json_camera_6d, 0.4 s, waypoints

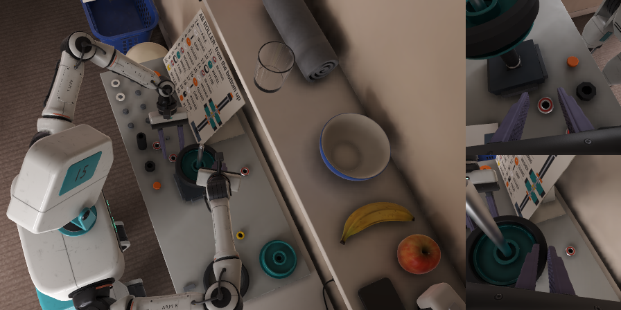R -45 38 1497, -2 -25 97, 98 17 6, 16. L -216 -7 1636, 5 86 50, -96 18 -21, 53. Base. Camera 1586, 13 -39 -91
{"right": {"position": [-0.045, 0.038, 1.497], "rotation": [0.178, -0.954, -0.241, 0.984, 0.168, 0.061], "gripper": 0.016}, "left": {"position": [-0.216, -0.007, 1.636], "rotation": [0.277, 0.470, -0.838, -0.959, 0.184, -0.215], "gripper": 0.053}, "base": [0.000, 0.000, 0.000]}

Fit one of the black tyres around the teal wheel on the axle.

{"right": {"position": [-0.045, 0.039, 1.498], "rotation": [0.177, -0.954, -0.240, 0.984, 0.167, 0.060], "gripper": 0.029}, "left": {"position": [-0.216, -0.007, 1.636], "rotation": [0.277, 0.470, -0.838, -0.959, 0.184, -0.214], "gripper": 0.053}, "base": [0.000, 0.000, 0.000]}
